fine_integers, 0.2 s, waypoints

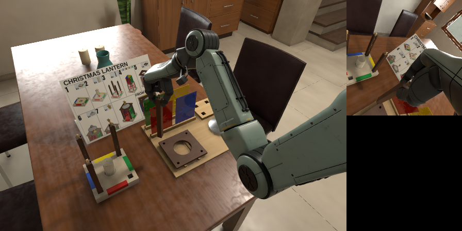R 381 447 315, 2 2 -100, 7 100 2, 3, tips 19 39 148, 21 70 150, 8 54 76, -14 52 68. Base. Camera -152 191 809, 68 26 -69, 37 -93 1
38078,44688,31514,1062,31226,258,331,1934,3945,14822,2144,7009,14978,838,5363,7629,-1425,5221,6756,0,0,0

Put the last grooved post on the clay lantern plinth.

33326,46722,31005,-3427,31161,294,0,2232,6183,14044,2540,4836,14092,832,5306,7695,-1429,5228,6758,21,-1,0
